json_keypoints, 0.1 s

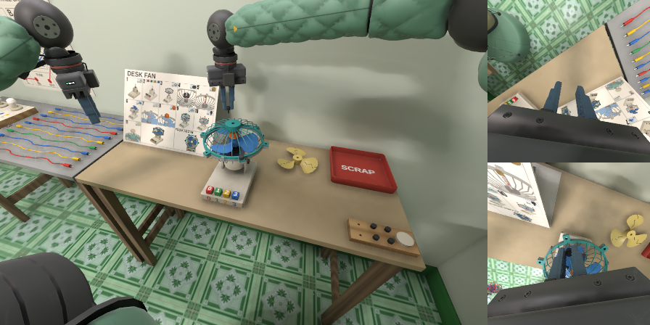R 701 309 223, 0 -1 -100, 57 -82 1, 12. L 459 605 246, 0 0 -100, 65 76 0, 28. Camera 139 40 509, 71 27 -65, 36 -93 0
{"right": {"points": [701.5, 310.7, 343.3, 691.6, 322.7, 223.3, 710.1, 296.2, 223.4]}, "left": {"points": [458.7, 605.3, 365.7, 474.6, 623.2, 245.7, 443.2, 586.5, 245.8]}}

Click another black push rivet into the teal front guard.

{"right": {"points": [704.3, 317.6, 324.4, 698.4, 325.2, 204.3, 710.1, 308.5, 204.4]}, "left": {"points": [458.7, 604.3, 366.3, 474.7, 622.3, 246.3, 443.3, 585.5, 246.3]}}
